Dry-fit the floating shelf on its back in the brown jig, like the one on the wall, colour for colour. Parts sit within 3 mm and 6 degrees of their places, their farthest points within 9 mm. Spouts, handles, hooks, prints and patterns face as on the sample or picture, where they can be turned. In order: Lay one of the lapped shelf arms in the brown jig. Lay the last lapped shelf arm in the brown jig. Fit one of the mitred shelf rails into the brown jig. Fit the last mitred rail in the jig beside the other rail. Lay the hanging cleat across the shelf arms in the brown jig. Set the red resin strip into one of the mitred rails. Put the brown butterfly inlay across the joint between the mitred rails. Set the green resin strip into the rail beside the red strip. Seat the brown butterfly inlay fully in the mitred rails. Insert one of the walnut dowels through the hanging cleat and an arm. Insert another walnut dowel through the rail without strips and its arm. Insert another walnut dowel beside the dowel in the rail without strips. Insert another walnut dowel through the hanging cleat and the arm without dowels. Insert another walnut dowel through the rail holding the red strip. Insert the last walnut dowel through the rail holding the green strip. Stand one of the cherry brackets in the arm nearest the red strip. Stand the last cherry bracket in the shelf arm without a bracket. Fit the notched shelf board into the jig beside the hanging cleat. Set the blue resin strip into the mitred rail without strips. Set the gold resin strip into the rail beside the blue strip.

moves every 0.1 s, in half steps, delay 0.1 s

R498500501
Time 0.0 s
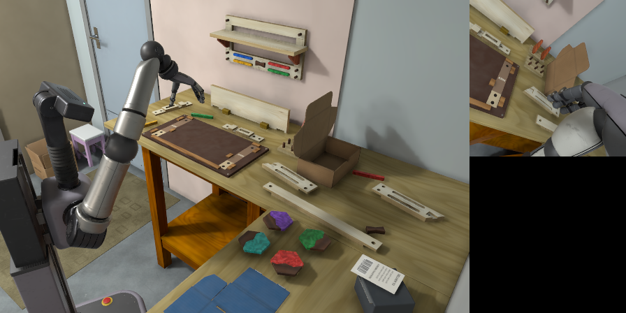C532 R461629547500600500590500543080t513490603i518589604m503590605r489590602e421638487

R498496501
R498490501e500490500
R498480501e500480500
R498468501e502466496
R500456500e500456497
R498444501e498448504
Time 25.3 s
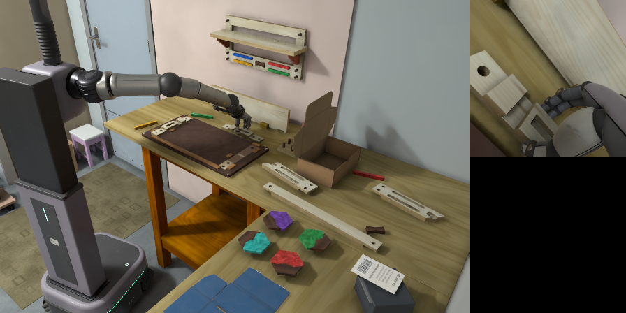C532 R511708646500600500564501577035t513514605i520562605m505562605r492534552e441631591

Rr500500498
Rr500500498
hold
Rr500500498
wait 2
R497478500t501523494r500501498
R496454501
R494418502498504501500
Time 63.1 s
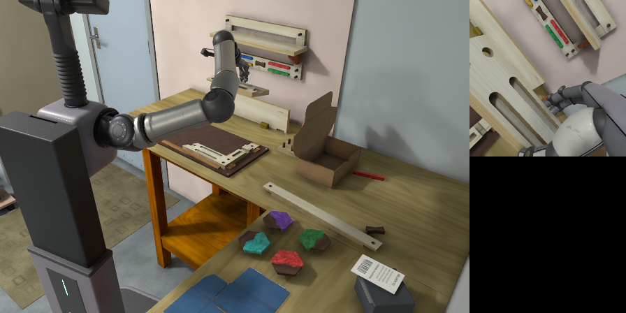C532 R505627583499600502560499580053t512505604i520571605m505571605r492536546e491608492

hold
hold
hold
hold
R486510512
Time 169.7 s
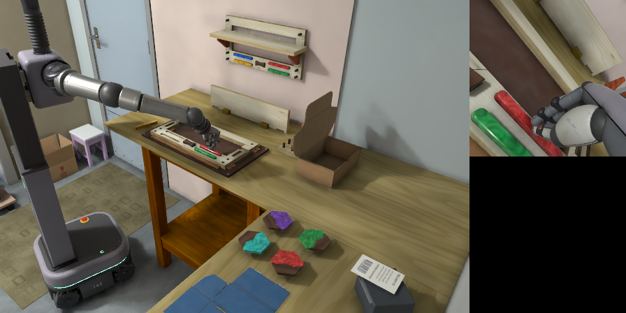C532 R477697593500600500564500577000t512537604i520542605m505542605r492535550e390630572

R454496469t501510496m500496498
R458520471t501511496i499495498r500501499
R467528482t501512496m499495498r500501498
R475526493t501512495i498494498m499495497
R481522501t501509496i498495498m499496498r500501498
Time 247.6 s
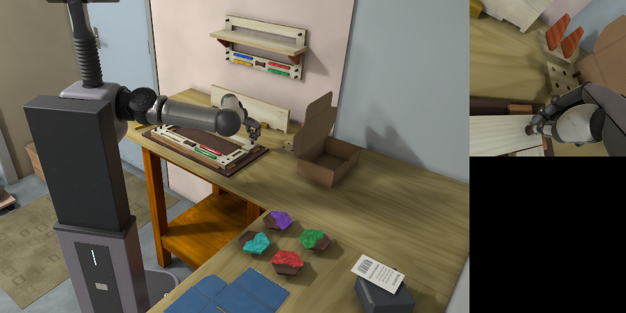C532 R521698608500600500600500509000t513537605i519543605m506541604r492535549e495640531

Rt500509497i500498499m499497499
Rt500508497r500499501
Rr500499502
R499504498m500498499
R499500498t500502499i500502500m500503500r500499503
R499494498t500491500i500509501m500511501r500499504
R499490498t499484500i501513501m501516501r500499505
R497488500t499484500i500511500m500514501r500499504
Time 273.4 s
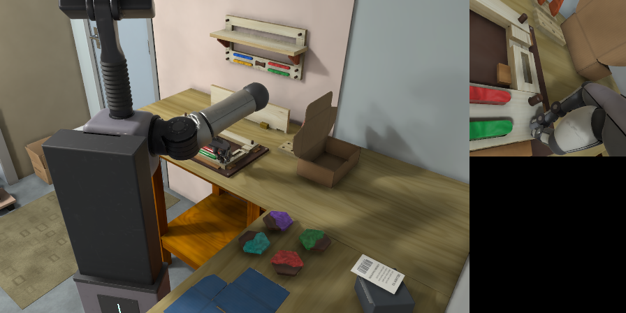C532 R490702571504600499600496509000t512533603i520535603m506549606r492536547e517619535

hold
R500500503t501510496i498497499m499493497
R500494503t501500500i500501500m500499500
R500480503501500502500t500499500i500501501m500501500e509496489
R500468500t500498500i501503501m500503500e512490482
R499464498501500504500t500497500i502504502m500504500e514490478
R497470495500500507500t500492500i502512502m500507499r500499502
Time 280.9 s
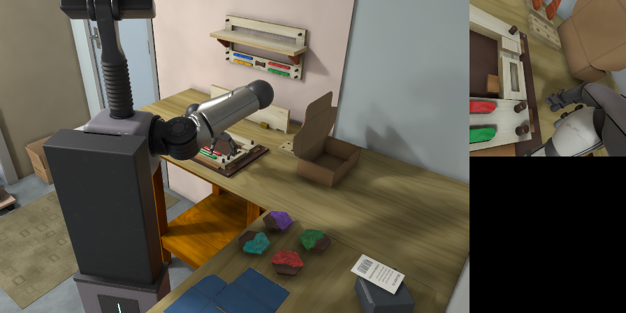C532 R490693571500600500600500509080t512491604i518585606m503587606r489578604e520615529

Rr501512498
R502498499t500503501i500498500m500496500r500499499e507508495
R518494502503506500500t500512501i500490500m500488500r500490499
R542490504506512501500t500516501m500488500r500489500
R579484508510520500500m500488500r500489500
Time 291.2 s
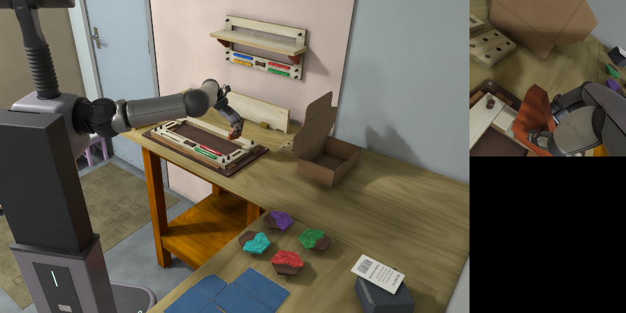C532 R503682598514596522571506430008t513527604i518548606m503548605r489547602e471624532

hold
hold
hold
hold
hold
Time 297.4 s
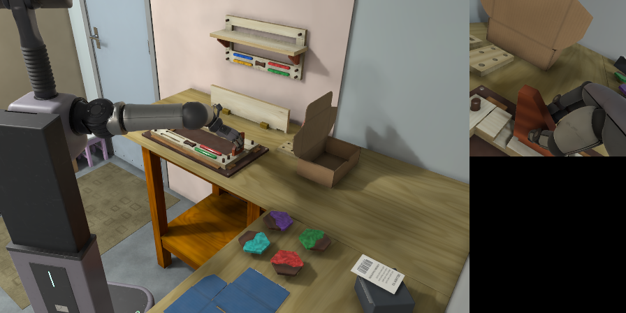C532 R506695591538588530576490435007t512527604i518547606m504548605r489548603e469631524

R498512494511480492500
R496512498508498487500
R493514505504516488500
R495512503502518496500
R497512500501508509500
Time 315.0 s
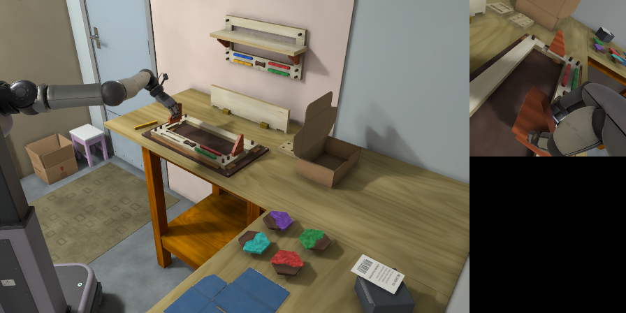C532 R437685640526593525567501426009t513526604i517547606m504547605r489547602e391633575

R475510537506494515500
R464514563507486524500
R457516582510482527500
R464526570507484524500
R475536547t500517494m500497499r500499500
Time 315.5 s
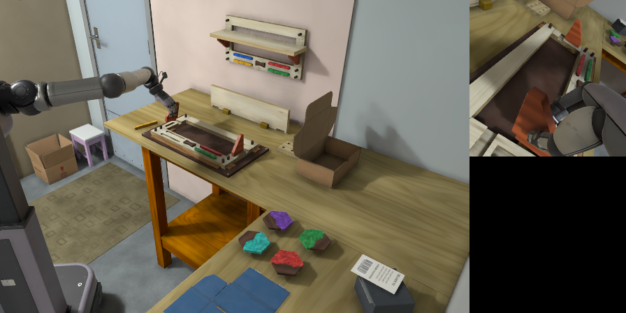C532 R430688651510595531572514432009t513526604i517547606m504547605r489547602e388627583

R486532522
hold
hold
hold
Rr501497499
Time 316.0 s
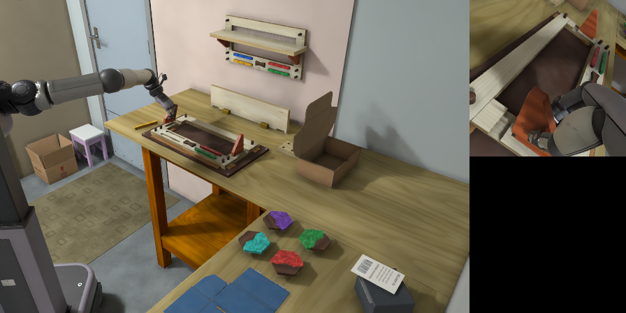C532 R429692654506595532573517434008t512526604i517547606m504548605r489548602e387626586

hold
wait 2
R497500502
R498500504
hold
hold
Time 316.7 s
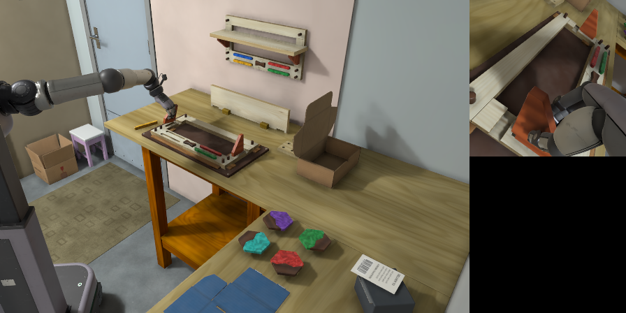C532 R429692654506595532573517434008t512526604i517547606m504548605r490547602e387626587

hold
hold
R497504500500496497500
R496508501501494494500
R496512501501490494500
R498512501502490496500
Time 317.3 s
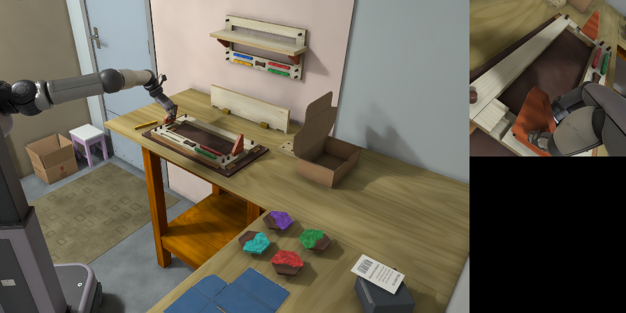C532 R429693654507594532574516435008t512526604i517547606m504548605r490547602e387626586

R507510495512492506500
R515508490522496517500
R517506486520504515500
R514504488516514508500
R509502491510520500500
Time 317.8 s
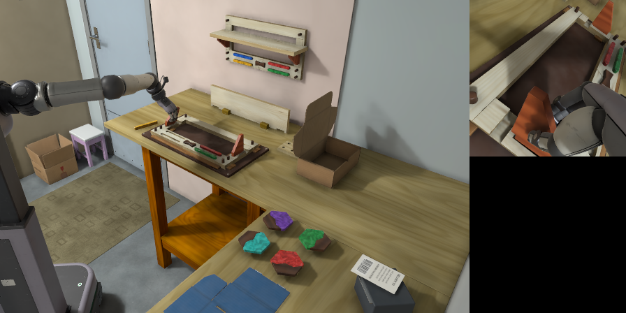C532 R431695653501591542574527439008t512526604i517547606m504548605r490547602e389630580

R505502494504522495500
R500502503492512486500
R492502513480502475500
R485502520471492469500
R483504524466486465500t500515495i500487495m500496498r500498499
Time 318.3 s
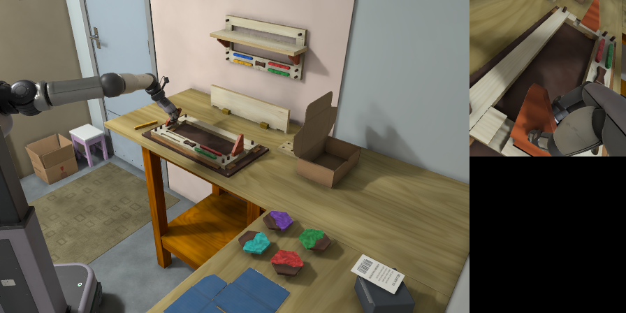C532 R431695653514592536572516433008t512527604i517548606m503548606r490547602e387627585

R483506524463484465500
R481508526466486465500
R484512519481490469500
R484514509499496471500
R484516502514498475500e507510493
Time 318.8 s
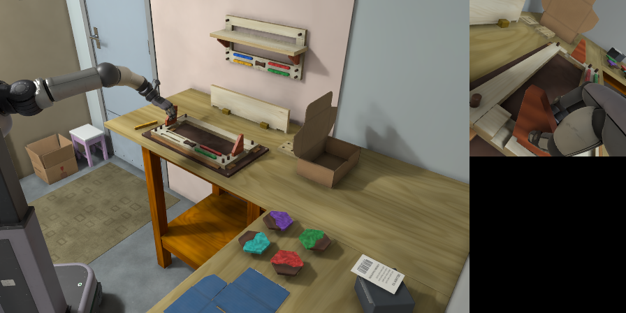C532 R429695656531593521578489438008t512526604i517547606m503547605r490547602e382624596

R486518498522498479500
R491516491524494493500
R497512485523492505500
R497512485520496511500
R496512488516502508500
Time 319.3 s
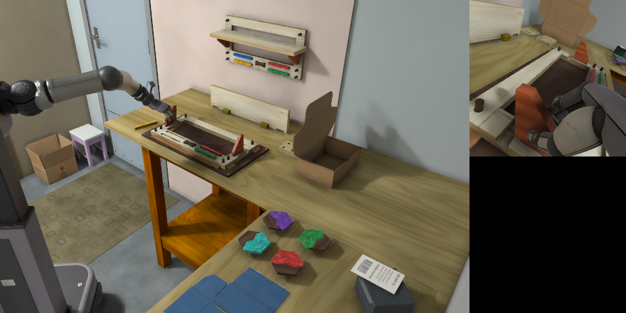C532 R428695655537586536579492439008t514526604i517547606m503547605r490547602e386626588

R495512493
R496510498504504502500t498516495r500499500
hold
hold
hold
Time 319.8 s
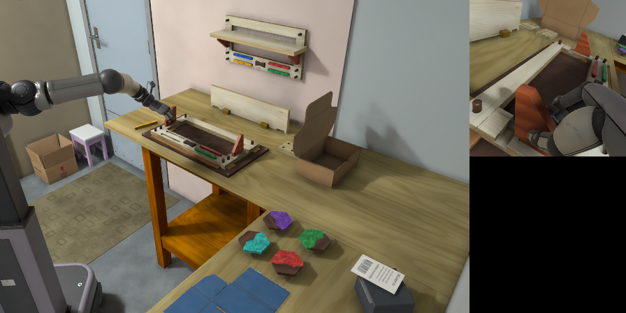C532 R428696655536585539577496437008t513526604i517547606m503548605r490548602e387627587

R497510495501496502500t499520492i499486493m500495498r500497499
R497512495502492503500t501531485i499479489m501492497r500496498
R495516493504490502500t503538478i499474485m501489495r501495498
R494520495503494500500
R494522495502496499500t502538478i499473485
R494526495502498499500
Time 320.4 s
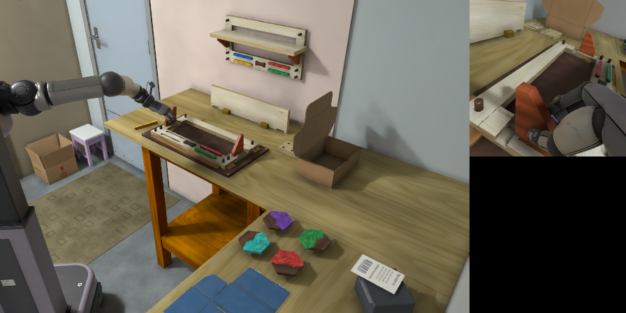C532 R428696654535583543580497440007t515528604i518547606m504547605r490546602e388628583

R494530495t504538478i498475487m500488494r500495498
R492532496
R492536496
R493538497
hold
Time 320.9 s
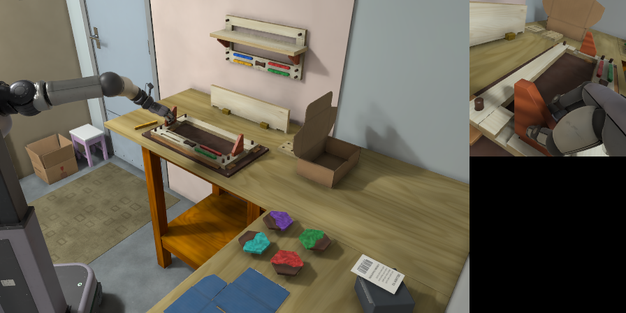C532 R428697654536582544580497441006t518529603i519549606m506548605r490547602e388628584

hold
R494526499
R497520500
hold
hold
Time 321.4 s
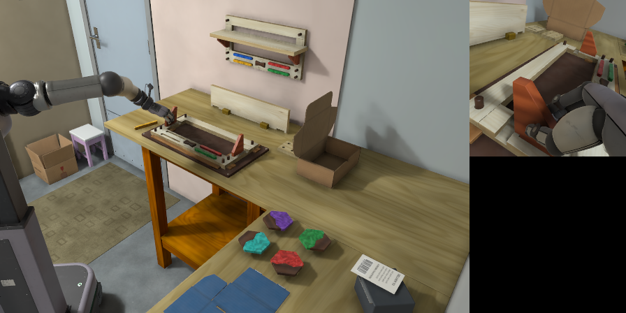C532 R428697654536582544581496441006t519529603i519549606m506548605r490547602e388628584

hold
hold
R500510503496498505500
R503500505495496506500
R506498508493496507500
R508498511495496506500
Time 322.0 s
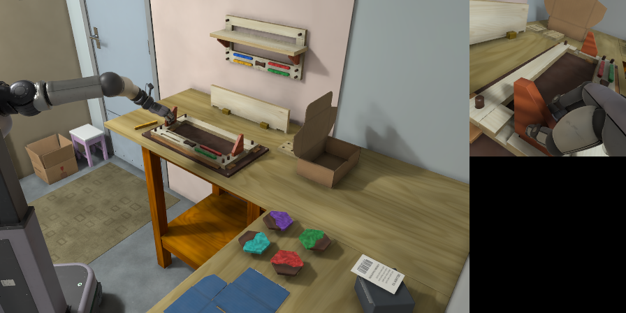C532 R428697654534584543582497442006t518529603i518549606m505548605r490547602e388629583

R505500511498496504500
R504504509503498500500
R501508509506500498500
R500512507507504495500
R498516504507506495500
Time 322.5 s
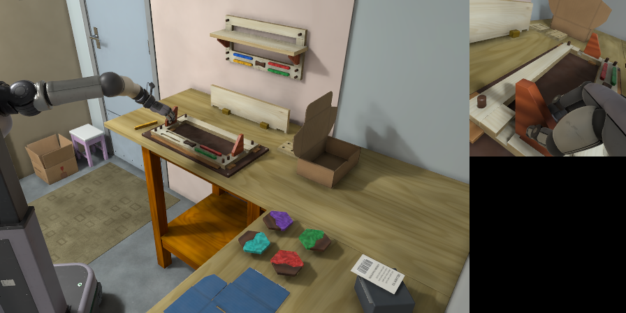C532 R428697655533584543582497443006t517529604i518548606m505547605r490546602e388628583

R497518502505506497500
R498518504
R498518504
hold
Rt502536478i498473486
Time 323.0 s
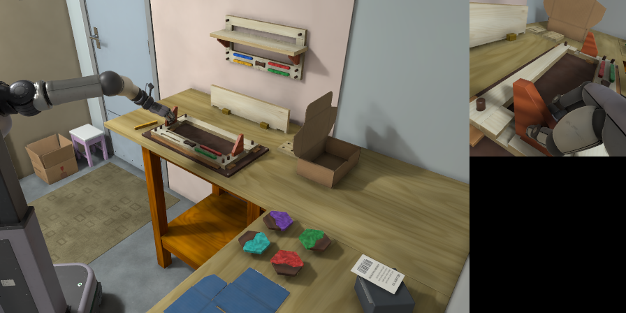C532 R428697655537582545581496441006t518529604i518549606m505548605r490546602e388628585

hold
hold
R501520502501496502500
R502524499503490500500
R499526496503490500500
R497528495503494500500
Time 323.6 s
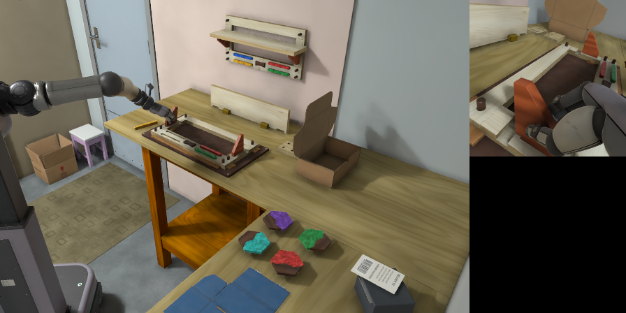C532 R428697654536581547582496443006t519529603i517549606m505547605r490546601e389629582

R494530495501500502500
R493530493500504503500
hold
hold
R493528497
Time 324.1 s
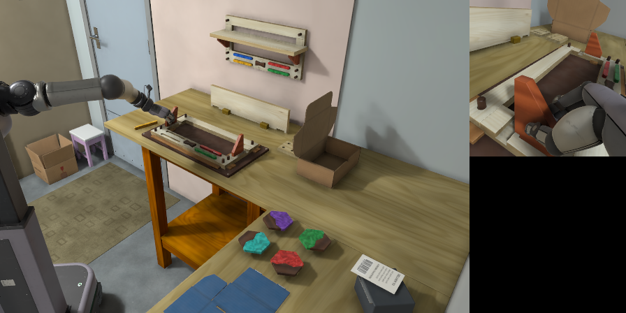C532 R428698654537579549583496444005t521530603i518549606m506548605r490546601e389630581

hold
hold
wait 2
R490528500
R488528501
R487530502
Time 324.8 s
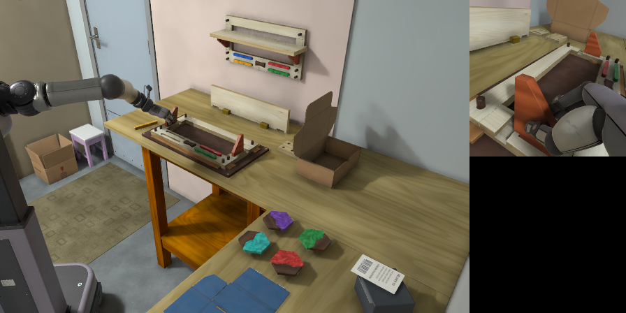C532 R428698654537579549583496444005t522531603i518550607m506548605r490546602e389630582

R488532501
R488532501
R490528500
R493526500
R493524500
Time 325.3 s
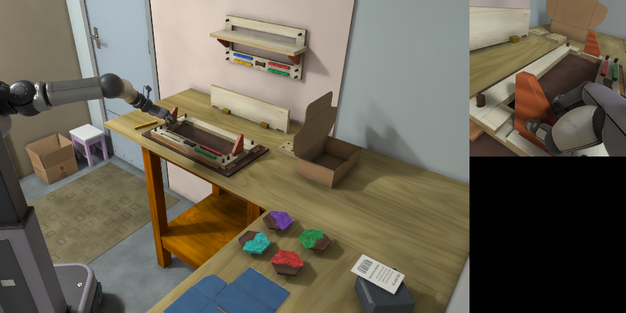C532 R427698654537579548582495444005t523533602i518551607m506549606r490547602e389629582

hold
R493524500
hold
hold
R497510500t497518492i499484494m499492497r500497499
R502500499t501500500i500499500m500499500r500499500
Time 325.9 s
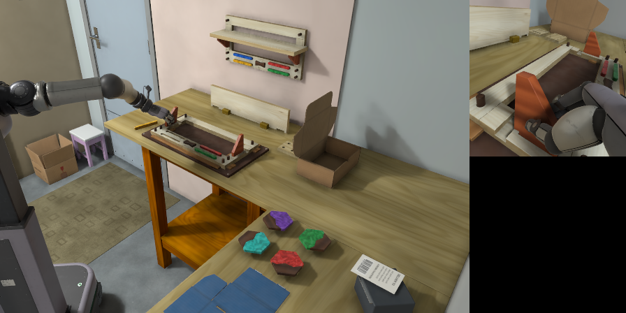C532 R427698654537579548583496444005t523533602i518551607m506549606r490547602e389630582

R502498499t500499500i500501500m500501500r500502500
R500498500498502504500t500498500i500503500m501503500r500503500
R500496503488504511500t499498499i500504499m501504499r500504500
R500494503476506522500t497492501i499510499m500508500r500509500
R501494504468508528500t492490502i500506499m498506500r500508500
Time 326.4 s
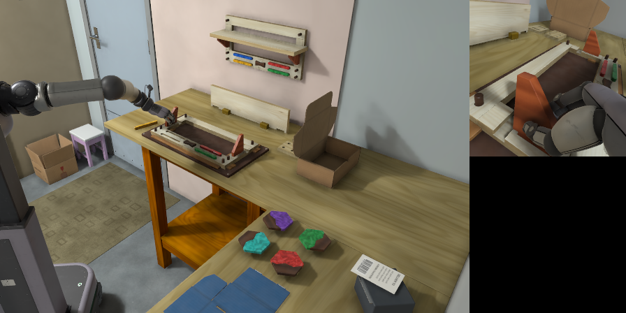C532 R428698653534583545582497443013t523528602i518554607m506553606r489551602e389630580

R501494504463508531500t491491502i500503499
R499494506462508532500t493497501i500499499m498500499
R497496507460508533500m499500499
R497496507460510533500t498502500i500499500
R499496508463508531500
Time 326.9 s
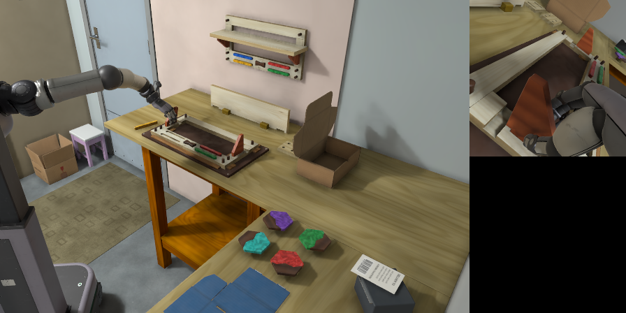C532 R428698653517597520579499438025t514520604i517558605m504558605r489558602e385625591

R496498508475506523500
hold
hold
hold
R497500500498500501500
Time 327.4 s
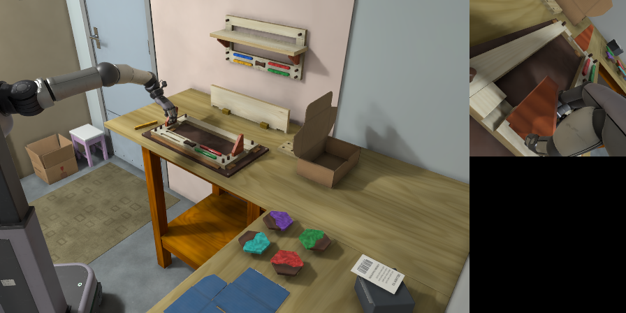C532 R428697653505600506577500436024t513521604i518558606m504558605r489558602e379625601

hold
hold
hold
Rt499503500i500495500m500496500r500495500
R497502500t499504500i500494500
Rt500504500i500494500m500495500r500495500
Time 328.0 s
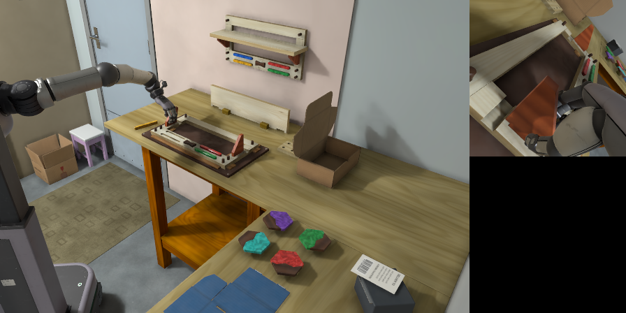C532 R428697653504600505577500436023t513522604i518557606m504557605r489557602e379625601

Rt500504500i500494500m500495500r500494500
R497502502t500504500i500494500m500495500r500495500
Rt500502500i500494500m500495500r500494500
R494506502503500498500t500499500i500498499m500495500r500498500
R491510501505500497500m500495500r500500499
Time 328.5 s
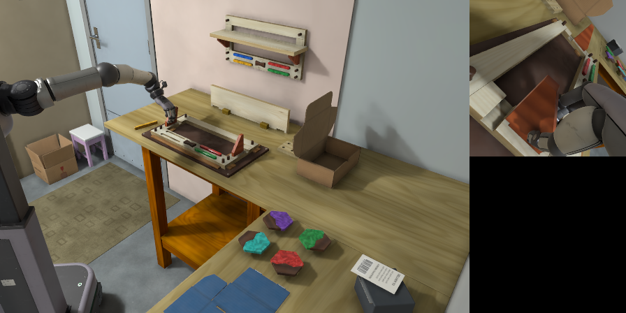C532 R428698653504600505577500436011t513526605i518549606m504550605r489549603e379626602

R488514501507500495500t502517495i499489496m500497498r501497499
R487516499507500495500t504532486i499481492m500493496r501495498
R487518499507500495500t506541476i498475487m500489493r501494498
R489522498505500497500t505538477i499474486r501493497
R490526497503500498500
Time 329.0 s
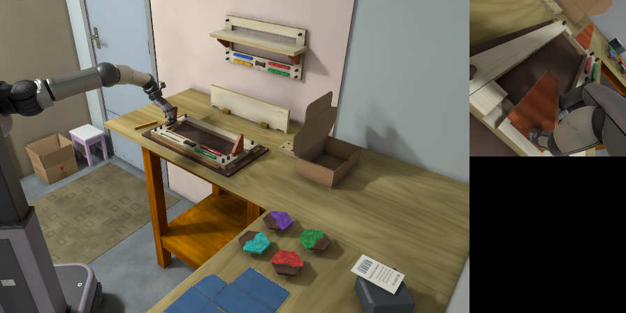C532 R427699653508599510577500436007t513529604i517548606m503548605r490548602e380625599

R492530499r500494498
Rt505537477
R494528499498502501500
R496522501
R496514501
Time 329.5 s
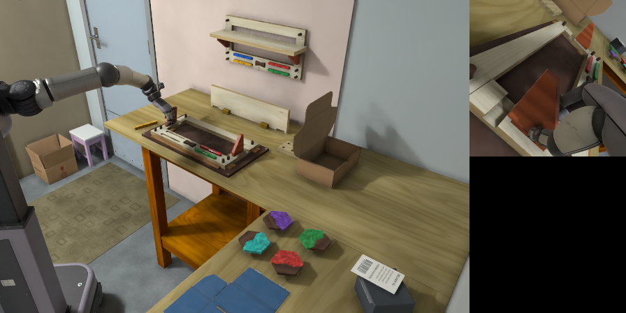C532 R427699653510599512577500436007t514529604i518548606m503549605r489549602e380625599

hold
hold
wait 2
R492512503
R490512503
R488518504500500500500
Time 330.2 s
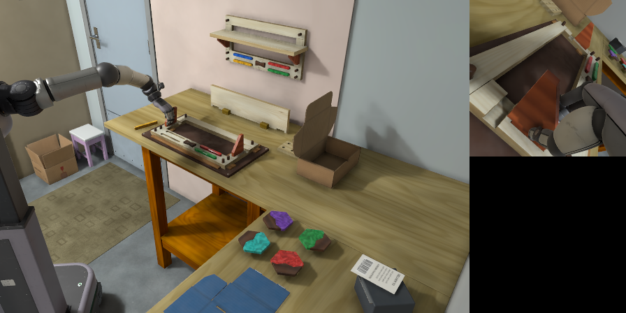C532 R427699653510599511577500436007t514529604i518548606m502549605r489549602e380625599

R487524502502500499500e504510492
R486528500504500499500
R487532499504502499500
R489534498
R490532500
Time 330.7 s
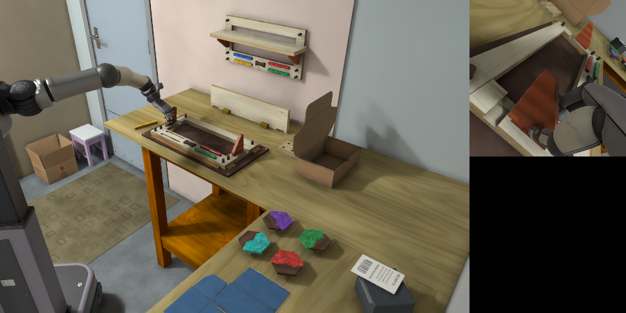C532 R426700653512598514577500436006t515530603i518549606m502549605r489549603e381625598

R493522500
R494514502
R494512502
hold
hold
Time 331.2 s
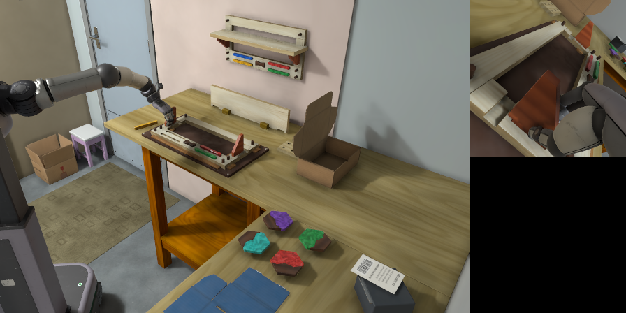C532 R426700653512598514577500436007t514530603i518549606m502549605r489549603e381625597

hold
R490518503497500500500
R488524504497500495500
R488526504495502493500
R490528503495502493500
R491520501
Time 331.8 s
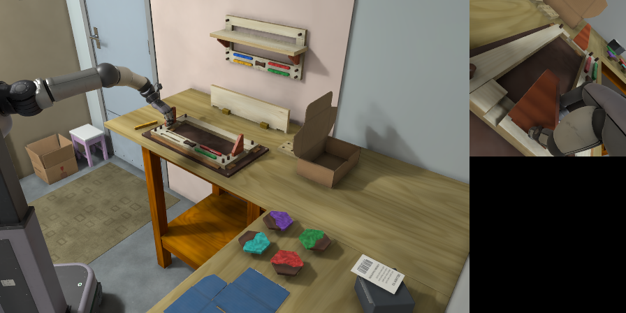C532 R426700653516598513577496436007t515530603i518549606m502549605r489549603e380625599

R494512502
R494510502
hold
hold
hold
R496508501
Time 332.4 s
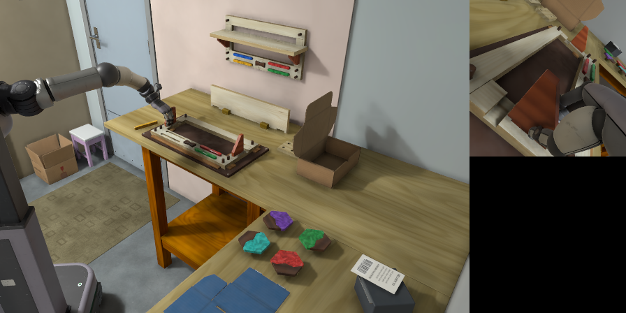C532 R426700653517598512577494436007t514530603i518549606m502549605r489549603e380625599

R496504501
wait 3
R496506501t503529486i498479491m501491496r501494498
Rt501511497i499493498m501497499r500498499
Rt500499500i500501500m500501500r500501500
R496502501t500498500i500502500m500502500r500502500
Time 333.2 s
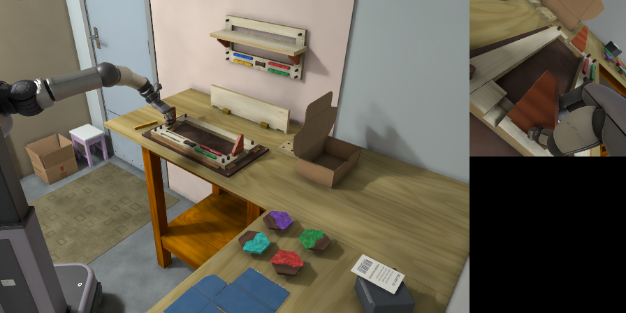C532 R426700653516598512577495436009t514528604i518550606m503550605r489550603e381625599

R496488501t500497499i500503499m499503499r500503500
R498466501t500496499i500503499m500504499r500504500
R498444501t499489500i500513499m500512500r500509499
R497428500t499482501i500519500m501517501r501514500
R497418500t499483501i500517500m501516501r500518499e514482468
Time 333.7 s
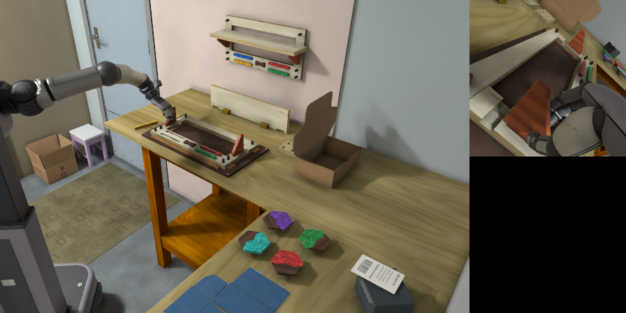C532 R426695653516598512577495436025t514521604i518559606m502559605r489557602e381623597

R491410501500496500500m501510500r500512500
R464406511498482504500r500507499
R431408520495464511500
R399424530492446516500
R377444538490434517500r500501500
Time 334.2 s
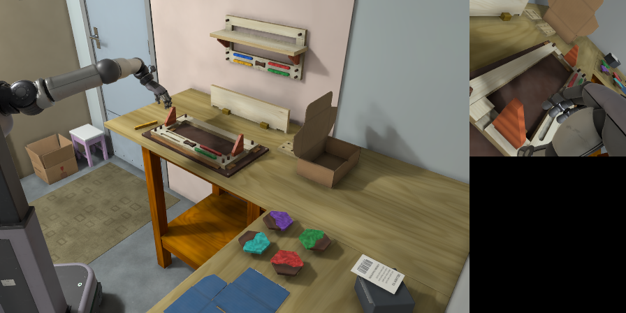C532 R417675655510599512586498449053t513506604i518572605m503572605r489572602e385617589

R371464543486426515500
R372476547484422512500e496486501
R382486547485422506500
R394492548486424500500
R420498540489438495500
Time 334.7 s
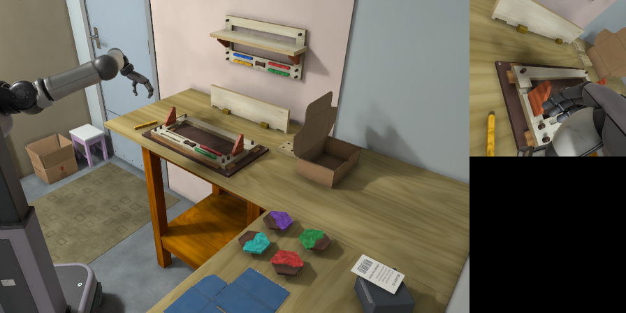C532 R395670663499600505600502493053t513506604i518572605m503572605r489573602e384614589

R443500531494452495500
R467502519497470495500
hold
hold
hold
